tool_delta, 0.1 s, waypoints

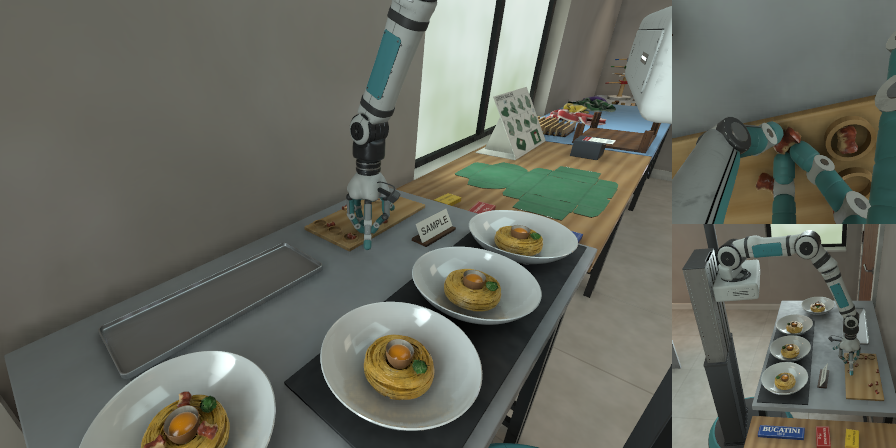R 69 433 807, 0 100 0, -93 0 38, 13, tips 0 -15 148, 109 -35 133, 8 11 148, -8 12 148, -111 -36 131. Base. Camera 456, -1 46 89, 100 3 0

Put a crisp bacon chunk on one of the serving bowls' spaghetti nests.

R500500500500500500487t500502499i503499496m497497499r501499499l497499497 B500499500
